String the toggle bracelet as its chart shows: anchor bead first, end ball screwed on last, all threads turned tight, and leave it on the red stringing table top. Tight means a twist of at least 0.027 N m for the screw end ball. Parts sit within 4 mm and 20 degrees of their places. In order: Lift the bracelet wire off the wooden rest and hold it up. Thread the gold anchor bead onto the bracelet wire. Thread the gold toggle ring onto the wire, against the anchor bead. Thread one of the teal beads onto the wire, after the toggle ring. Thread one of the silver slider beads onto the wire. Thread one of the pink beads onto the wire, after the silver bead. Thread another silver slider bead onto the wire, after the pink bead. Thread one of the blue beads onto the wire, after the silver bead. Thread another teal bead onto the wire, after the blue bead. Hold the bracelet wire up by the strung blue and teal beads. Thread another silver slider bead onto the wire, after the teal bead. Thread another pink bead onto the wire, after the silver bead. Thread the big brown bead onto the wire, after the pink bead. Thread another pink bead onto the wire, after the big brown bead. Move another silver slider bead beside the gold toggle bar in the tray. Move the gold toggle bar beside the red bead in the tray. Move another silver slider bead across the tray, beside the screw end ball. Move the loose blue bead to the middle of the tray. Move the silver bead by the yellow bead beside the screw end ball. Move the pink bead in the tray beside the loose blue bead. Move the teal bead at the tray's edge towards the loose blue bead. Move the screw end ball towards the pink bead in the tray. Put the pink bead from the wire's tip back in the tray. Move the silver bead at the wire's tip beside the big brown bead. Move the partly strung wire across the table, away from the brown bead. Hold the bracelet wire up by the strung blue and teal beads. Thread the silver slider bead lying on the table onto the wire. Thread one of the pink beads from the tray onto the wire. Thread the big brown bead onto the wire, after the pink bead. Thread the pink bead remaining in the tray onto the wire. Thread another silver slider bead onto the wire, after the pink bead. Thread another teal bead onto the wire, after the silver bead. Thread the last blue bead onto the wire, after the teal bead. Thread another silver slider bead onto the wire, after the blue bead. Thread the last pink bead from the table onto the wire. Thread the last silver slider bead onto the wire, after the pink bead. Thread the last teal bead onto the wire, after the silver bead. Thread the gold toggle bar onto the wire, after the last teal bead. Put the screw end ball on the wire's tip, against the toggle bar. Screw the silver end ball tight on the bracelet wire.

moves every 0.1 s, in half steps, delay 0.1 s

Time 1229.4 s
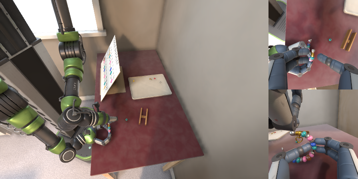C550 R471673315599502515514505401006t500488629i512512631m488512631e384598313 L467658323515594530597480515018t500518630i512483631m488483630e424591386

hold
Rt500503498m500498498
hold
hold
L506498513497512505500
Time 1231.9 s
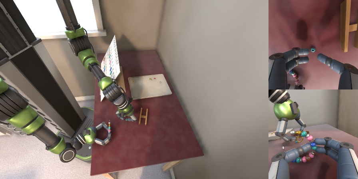C550 R471673315599502515514505401006t500488629i512511630m488511630e384598313 L491678338500600500590500457018t500518630i512483631m488483630e424597411

hold
hold
hold
hold
L497508500503500503500
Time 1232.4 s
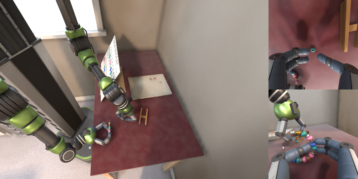C550 R471673315599502514514505401006t500488629i512511630m488511630e384598313 L491678338500600500590500457018t500518630i512483631m488483630e424597411

L497516500503500507500
L497524500
L498526501
L498524501
L498518501
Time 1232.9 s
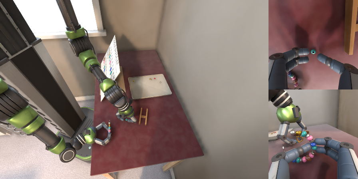C550 R471673315599502514514505401006t500488629i512511630m488511630e384598313 L491681338497600501590504457018t500518630i512483631m488483630e425597409

hold
L498506501
hold
Lt500496500i500504500m500504500
Li500505500m500505500
